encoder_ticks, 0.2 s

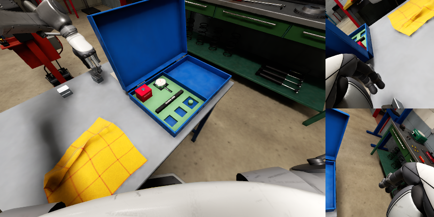R joints 12 113 22 86 -71 87 -172, 467 -487 1218, 0 0 -100, 100 0 0, 104, tips 9 -10 133, 25 112 135, 7 113 135, -11 113 131. L joints 97 48 -125 46 -16 94 47, 681 264 896, 0 0 -100, 67 74 0, 56, tips 13 -15 134, 26 -87 135, 7 -87 135, -11 -43 71. Torso joints 582. Base. Head -8 54. Camera 127 -11 1271, 58 -8 -81, -14 -99 0
2183,3336,2304,3029,1245,3034,94,104,9,-10,133,25,112,135,7,113,135,-11,113,131,3149,2590,621,2572,1863,3121,2585,56,13,-15,134,26,-87,135,7,-87,135,-11,-43,71,582,0,0,2048,1959,2661

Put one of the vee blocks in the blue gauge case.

2182,3337,2303,3029,1245,3033,94,104,9,-10,133,25,112,135,7,113,135,-11,113,131,3143,2586,622,2569,1863,3117,2581,56,13,-15,134,26,-87,135,7,-87,135,-11,-44,70,582,0,0,2048,1958,2660
